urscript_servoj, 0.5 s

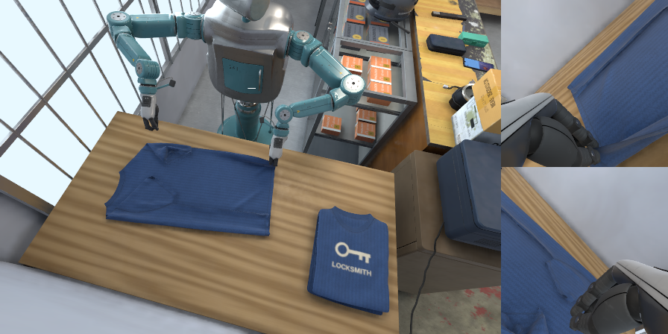R joints 119 62 -105 116 64 -59 56, 565 -264 178, 10 1 -99, 99 12 10, 0, tips 15 40 125, 21 51 125, 4 51 125. L joints 100 55 -103 121 40 -70 85, 539 234 65, 7 1 -100, -99 -12 -7, 0, tips 15 -38 125, 21 -50 125, 4 -46 125. Torso joints 228. Base. Camera 1130 238 1045, -48 -8 -87, -23 97 4
servoj([2.0831, 1.0890, -1.8311, 2.0167, 1.1129, -1.0322, 0.9707]) # right
rq_move(255) # right
set_thumb([0.015, 0.040, 0.125]) # right
set_index([0.021, 0.051, 0.125]) # right
set_middle([0.004, 0.051, 0.125]) # right
servoj([1.7368, 0.9655, -1.7949, 2.1048, 0.6945, -1.2208, 1.4862]) # left
rq_move(255) # left
set_thumb([0.015, -0.038, 0.125]) # left
set_index([0.021, -0.050, 0.125]) # left
set_middle([0.004, -0.046, 0.125]) # left
set_torso([0.228])
set_base([0.000, 0.000, 0.0000])

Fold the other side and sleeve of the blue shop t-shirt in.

servoj([2.0563, 1.0385, -1.8329, 2.0081, 1.0381, -1.1000, 1.1282]) # right
rq_move(118) # right
set_thumb([0.015, 0.012, 0.124]) # right
set_index([0.021, 0.081, 0.126]) # right
set_middle([0.005, 0.079, 0.126]) # right
set_thumb([0.017, -0.057, 0.117]) # left
set_index([0.020, -0.038, 0.120]) # left
set_middle([0.005, -0.041, 0.123]) # left
set_base([0.000, 0.000, -0.0002])
